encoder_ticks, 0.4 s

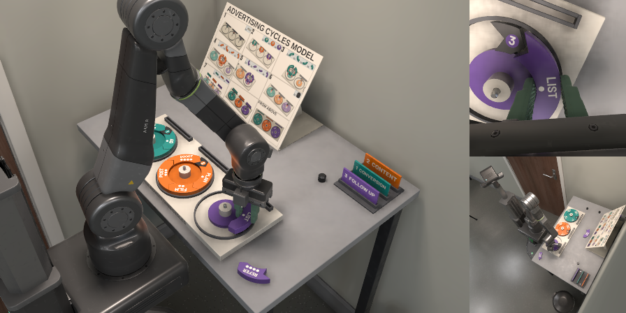R joints 12 27 120 0 34 -36, 347 -126 54, 0 0 -100, 41 -91 0, 30. Torso joints 468. Base. Camera -210 -767 1040, 46 57 -68, 77 -63 0
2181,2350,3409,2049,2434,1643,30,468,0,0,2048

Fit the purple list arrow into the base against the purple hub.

2178,2368,3409,2053,2417,1610,0,468,0,0,2048
